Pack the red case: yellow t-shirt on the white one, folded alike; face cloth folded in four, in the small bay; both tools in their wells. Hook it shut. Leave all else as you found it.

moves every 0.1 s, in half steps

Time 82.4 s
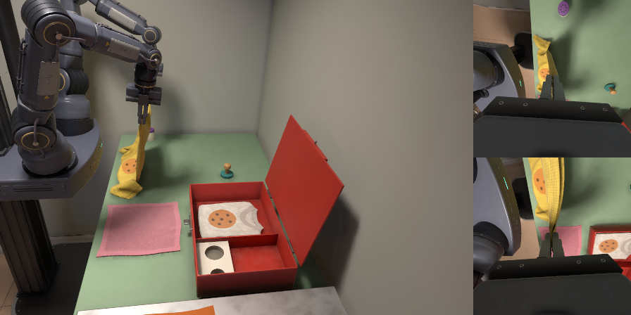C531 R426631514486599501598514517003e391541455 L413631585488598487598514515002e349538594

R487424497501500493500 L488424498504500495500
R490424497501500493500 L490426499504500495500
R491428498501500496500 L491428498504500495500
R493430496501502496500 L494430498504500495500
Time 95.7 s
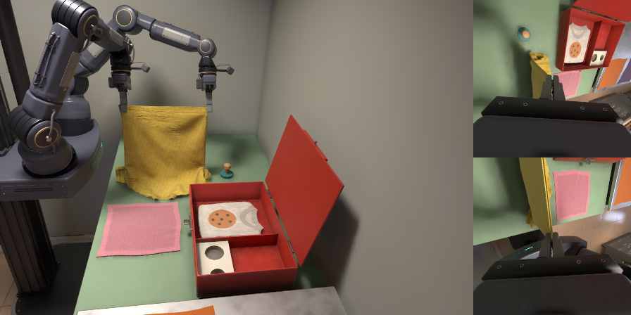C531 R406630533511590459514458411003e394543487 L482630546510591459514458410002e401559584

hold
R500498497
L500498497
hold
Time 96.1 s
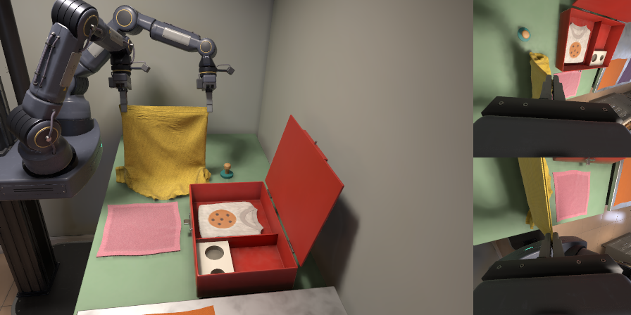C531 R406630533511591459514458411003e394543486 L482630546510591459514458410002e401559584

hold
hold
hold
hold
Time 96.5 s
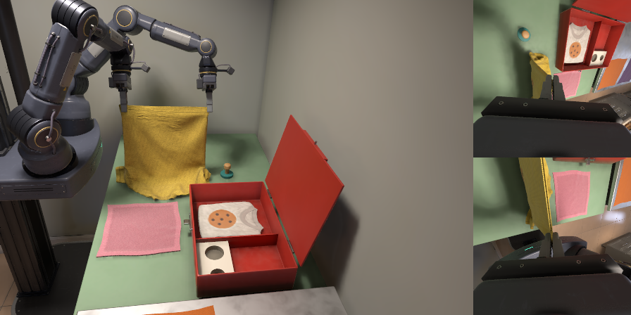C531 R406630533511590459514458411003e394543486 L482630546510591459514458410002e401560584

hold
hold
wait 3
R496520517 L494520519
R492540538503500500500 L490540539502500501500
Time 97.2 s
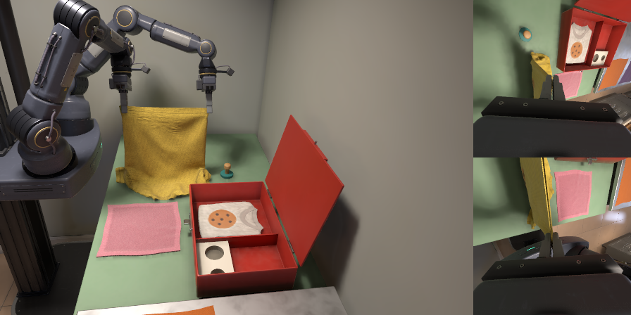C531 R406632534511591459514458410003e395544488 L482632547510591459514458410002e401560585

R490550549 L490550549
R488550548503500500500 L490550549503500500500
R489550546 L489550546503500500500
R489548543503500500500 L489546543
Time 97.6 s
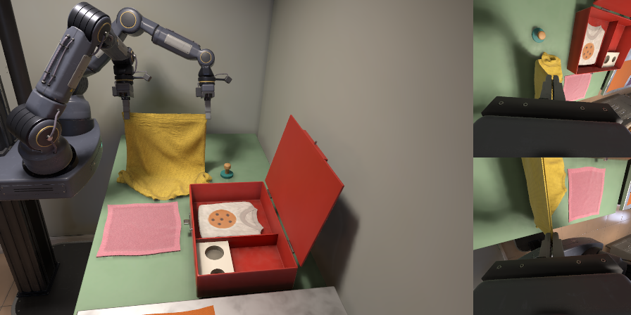C531 R404644546510591460514459410003e398549500 L480644559509591460514459410002e402562590

R489548546504500501500 L489548546503500503500
R491548545e515536550 L489548546
R491550545503500500500 L491548545503500500500
R491548545503500500500 L491546545503500500500
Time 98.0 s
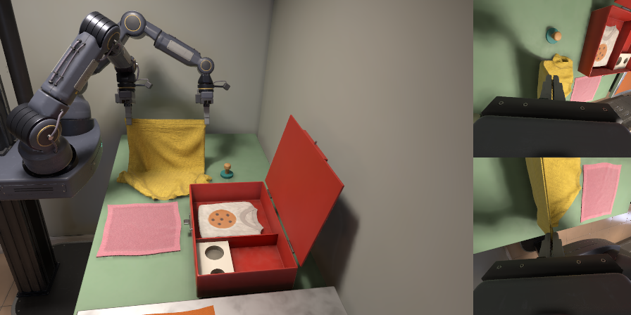C531 R402655556510592462514461409003e400557512 L478655569508592462515461409002e403565595

R489548546503500500500 L489548546
R489548543504500501500 L489548543504500501500
R489548543507500501500 L491546542507500501500
R492548543509500502500 L491546542509500502500
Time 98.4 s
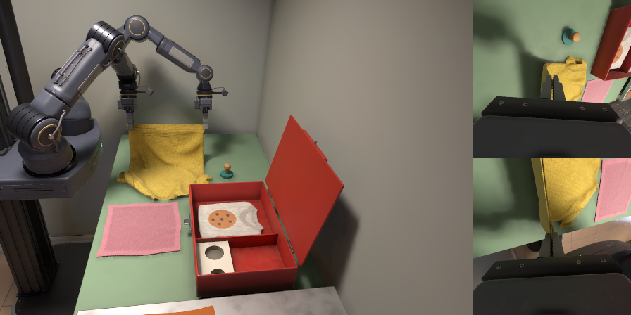C531 R400665565509593464514463408003e400565522 L477664578508593464515464408002e405569599

R492548543510500503500 L491548545509500502500
R491548545510500503500 L492550546509498502500
R489548543510500503500 L491548542509500502500
R491550542510500503500 L489546543512500502500
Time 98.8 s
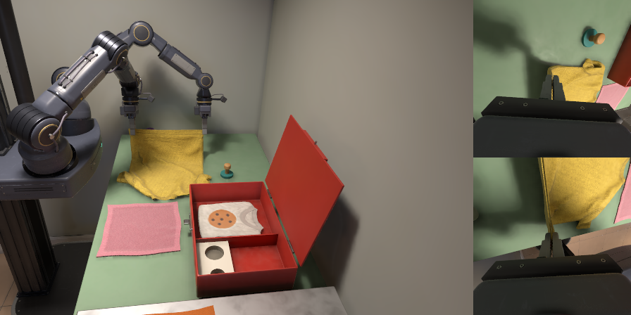C531 R398677576506596471515471406003e400573529 L475677589506596471516471406002e407575601

R491548542510498503500 L491546542512500502500
R491546542510498503500e505546525 L491546542509500502500
R491546542509500502500e505548525 L491548542509500502500
R492546540509500502500 L492546543509500502500
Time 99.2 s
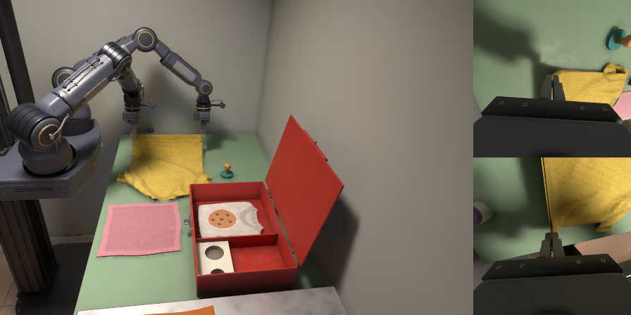C531 R397687586504597477516477404003e400583535 L473687599504597478516477404002e410580603

R490542536510500503500 L491540535512500502500
R494538529512500502500 L491538529512500502500
R495534525510500501500 L493532523510500501500
R495534525510500501500 L495534525510500501500
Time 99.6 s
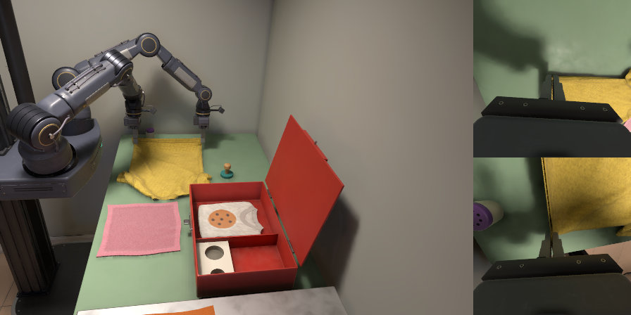C531 R396695592503599483517483403003e400590539 L472695605503599484517484403002e412585604

R495534525510500501500 L495534525510500501500
R496532523510500501500 L493530523509500502500
R497520513507500501500 L494518513
L497504503503500500500
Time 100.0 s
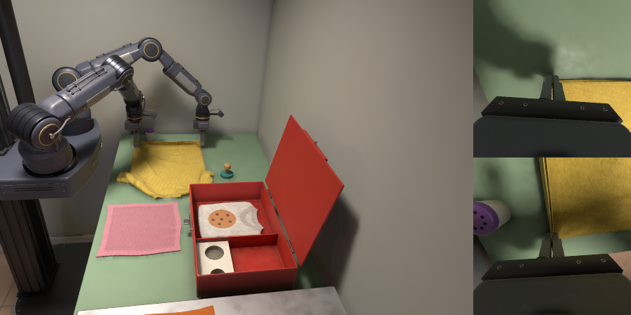C531 R395702597502599489517489402003e399596541 L471701610501599489517489402002e414589603

hold
hold
R498498499
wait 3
R498500499 L498498499
R499502507497500500500 L496502507496500499500
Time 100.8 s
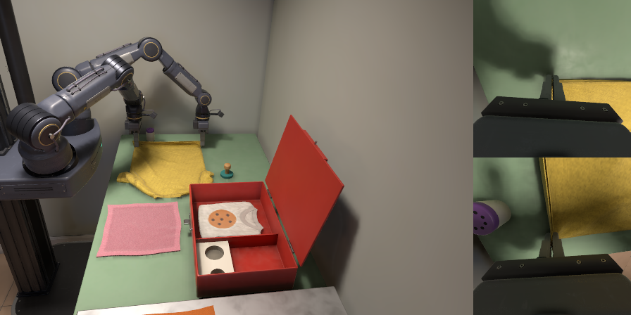C531 R395702597502599490517489402003e399595541 L471701610502599490517490402002e414589603

R498504514493500499508 L494504513493500499510
R497504510 L495502512496500499509
L496498502498500499500
hold
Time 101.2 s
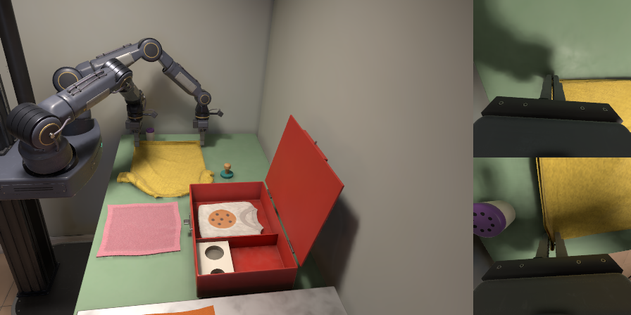C531 R395703599502599486517486402011e397599543 L471702612502599486517486402008e413590606

hold
hold
R498498499500500500512 L498498499500500500511
hold
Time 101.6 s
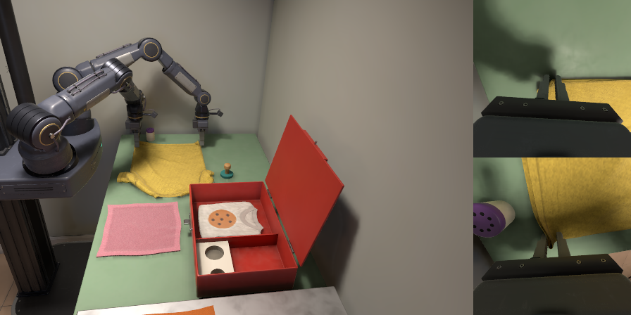C531 R395703599502599486517486402018e397599543 L470702612502599486517486402011e413590606

hold
hold
hold
hold
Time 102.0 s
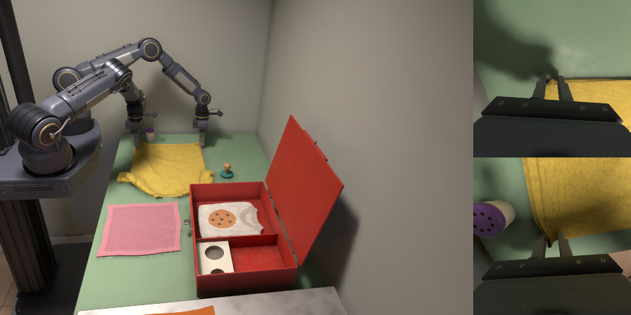C531 R395702599502599486517486402023e397599543 L470702612502599486517486402022e413590606

R498498499500500500511 L498498499500500500512
hold
hold
hold
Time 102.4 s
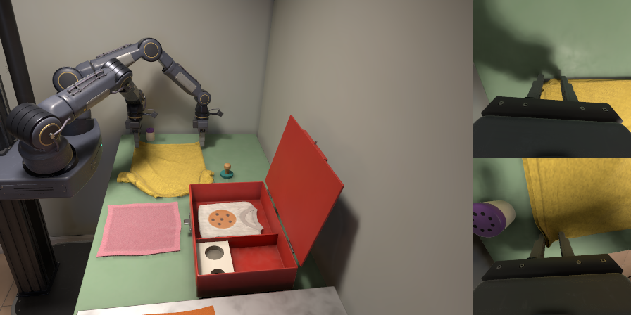C531 R395702599502599486517486402027e397599543 L470702612502599486517486402034e413590607

hold
hold
R498494496 L500494497
R498476496 L500476497
R498454499 L498454499
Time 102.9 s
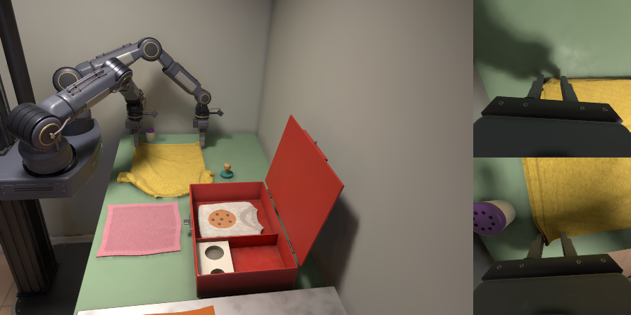C531 R395701599502599486517486402034e397598542 L471700612502599486517486402034e412589606

R498444499 L497442497
R497446497 L498446499
R500466497 L500466497
L498488499
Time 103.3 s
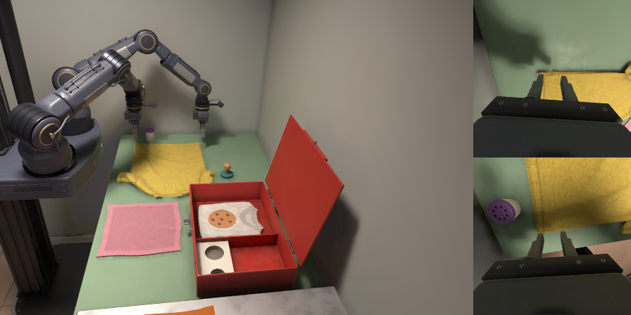C531 R395690599502599486517486402034e397591540 L471690612502599486517486402034e410582606

hold
hold
R512480468503486500507 L491482489504490501503
R525464440506472502514e545444447 L483466483506480502506
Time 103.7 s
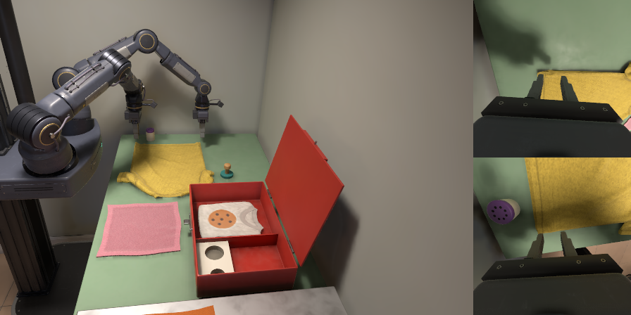C531 R396689597503599487521486403034e399588538 L470689612502599487520487403034e409581605

R533456428507468504500e553438432 L483458480506476502500
R531458429507468504515e547444430 L482462482507476504509
R530456431506468502500e541448427 L482462482507478504500
R531456429505468504507 L482460482507478504504
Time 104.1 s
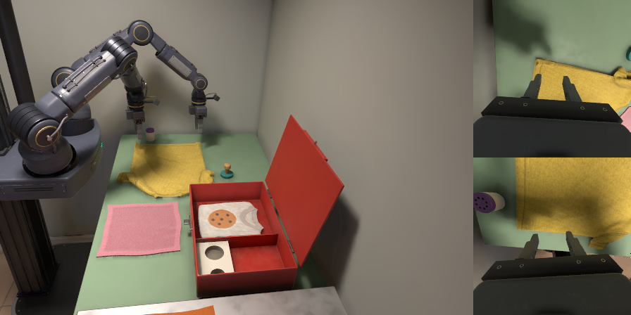C531 R403680582503600493544493410056e409575523 L466681608502600492537492407043e406571598

R530458431506468505500 L480462483507478504500
R533458428506468502507 L480462480507476504503
R530458428506468502500 L480462480507476501500
R530456431505468504506 L482462482506478502500
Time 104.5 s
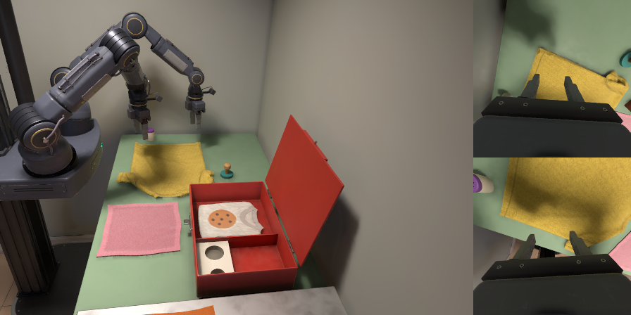C531 R410671567501600498564498423070e415566505 L462673604501600498552498415050e403564592

R536458436503468503500 L483466483502478504500
R539462442502468501506 L485470484498478506500
R541464446500466500500 L485472487496476505500
R543464447498468499505e515494434 L486472485495476503504
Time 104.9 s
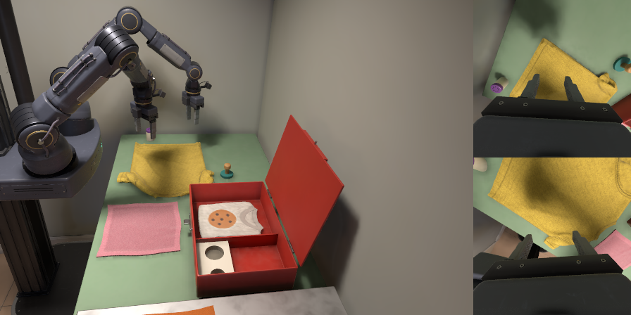C531 R418664555500600501579500439082e419561488 L459667601498600498564500423050e400559589

R543464447498468499500 L487472484495478503500
R543464447499468502506 L486472485495478503505
R541462446499466502500 L486472485493476505500
R542462444500466500506 L485472484493476505500
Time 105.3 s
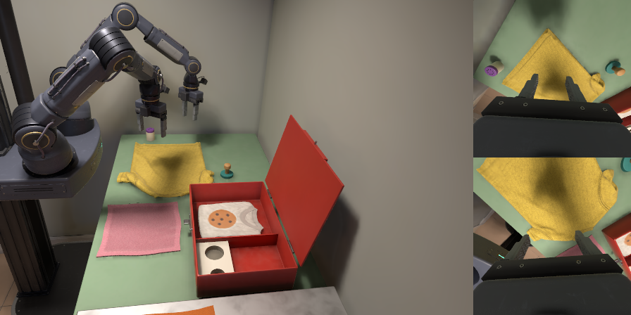C531 R428655543500600500593500463093e420560474 L457661598496600492578498438055e397556588

R543464447500468500500 L487472484495478503500
R544462445500466500506 L487472484496478505503
R544462445498466499500 L486472485495478506500
R541464449500468500505 L486470485495478503500
